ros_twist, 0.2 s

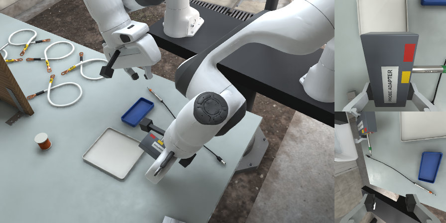R 639 -49 1016, 2 49 -87, 4 -87 -49, 49. L 753 134 902, 4 -39 -92, -100 -10 -1, 44. Camera 1079 427 1582, -50 -43 -75, -62 78 -4

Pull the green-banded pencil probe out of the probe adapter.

right_twist: {linear: {x: 0.104, y: 0.166, z: -0.048}, angular: {x: 0.71, y: -0.01, z: 0.07}}
right_gripper: {position: 0.042}
left_twist: {linear: {x: -0.076, y: -0.076, z: 0.063}, angular: {x: -0.58, y: -0.04, z: -0.04}}
left_gripper: {position: 0.034}
